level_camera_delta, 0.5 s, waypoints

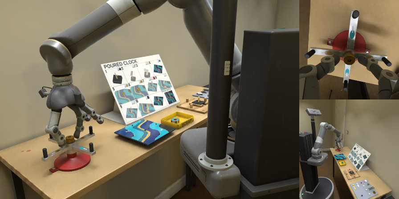R -271 359 768, 0 100 1, 47 0 88, 42, tips 0 -34 176, 30 124 157, 0 32 178, -30 125 157. Base. Camera 1315, -1 30 95, 100 2 0

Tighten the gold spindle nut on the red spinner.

R500500500500380499500t500499500i500500500m500500500r500500500 B500500500
